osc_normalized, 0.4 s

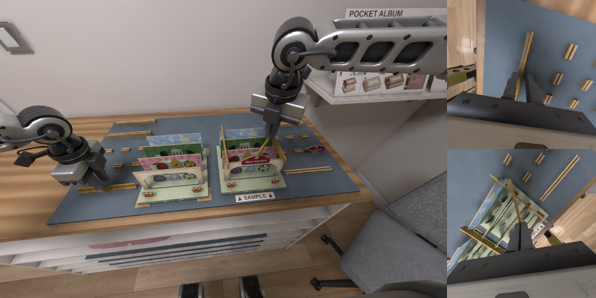R 418 -167 1037, 12 -10 -99, -61 -79 0, 2. L 392 327 913, 0 6 -100, 100 1 0, 18. Base. Head -6 46. Camera 120 -8 1299, 69 -7 -72, -10 -100 0

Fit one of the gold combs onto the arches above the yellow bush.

[0.056, 0.465, -0.007, 0.001, -0.004, 0.464, 1.00, -0.001, -0.001, 0.002, 0.000, 0.000, 0.000, 0.66, 0.000, 0.000, 0.000, 0.000, 0.000]
